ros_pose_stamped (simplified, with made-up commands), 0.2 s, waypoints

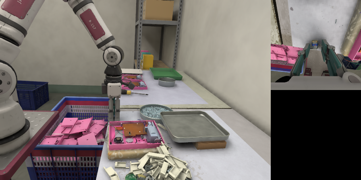R 669 193 773, -1 0 -100, 18 -98 0, 36. Camera 720 -467 1110, 5 94 -32, 100 -4 4
pose: {position: {x: 0.6693, y: 0.1928, z: 0.7729}, orientation: {x: 0.996, y: 0.089, z: -0.003, w: 0.002}}
gripper: {position: 0.0358}

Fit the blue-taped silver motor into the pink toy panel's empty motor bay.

pose: {position: {x: 0.6693, y: 0.1944, z: 0.7731}, orientation: {x: 0.996, y: 0.094, z: -0.003, w: 0.001}}
